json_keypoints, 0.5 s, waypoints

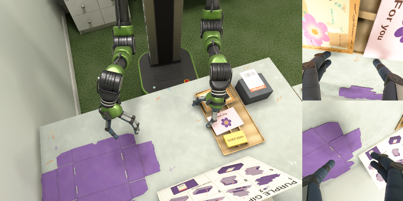R 747 -308 130, 59 31 -74, 2 91 41, 86, tips 0 -52 145, 12 51 146, -12 51 146. L 681 45 29, 5 -37 -93, 97 23 -4, 103, tips 0 60 147, 12 -60 148, -12 -60 148. Base. Camera 1073 -186 974, -48 1 -88, 15 99 -8
{"right": {"points": [676.1, -345.7, 219.0, 746.0, -356.3, 108.6, 748.4, -259.7, 151.5], "thumb": [0.0, -52.0, 145.4], "index": [11.5, 50.8, 146.4], "middle": [-11.5, 50.8, 146.4]}, "left": {"points": [674.4, 89.3, 139.9, 740.7, 59.4, 26.4, 621.3, 30.7, 30.8], "thumb": [0.0, 59.6, 147.4], "index": [11.5, -60.3, 147.8], "middle": [-11.5, -60.4, 147.9]}, "base": [0.0, 0.0, 0.000]}

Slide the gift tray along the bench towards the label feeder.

{"right": {"points": [676.4, -346.4, 219.1, 746.3, -357.1, 108.6, 748.7, -260.3, 151.6], "thumb": [0.0, -52.5, 145.6], "index": [11.5, 51.2, 146.3], "middle": [-11.5, 51.2, 146.3]}, "left": {"points": [664.0, 113.2, 139.9, 724.7, 82.0, 26.5, 616.4, 55.8, 30.6], "thumb": [0.0, 54.4, 146.4], "index": [11.5, -55.0, 147.1], "middle": [-11.5, -55.5, 147.4]}, "base": [0.0, -0.2, -0.001]}
